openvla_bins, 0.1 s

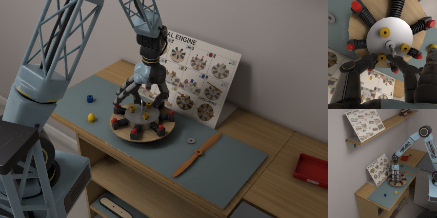R -56 -25 1445, -6 78 62, -99 -10 3, 22, tips 0 -25 176, 30 117 163, 0 21 178, -30 117 163. Base. Camera 1844, 1 -81 -59

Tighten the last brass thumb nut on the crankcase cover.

128 128 128 130 120 123 35 128 129 127 128 128 128 128 127 127 128 128 128 128 128 128
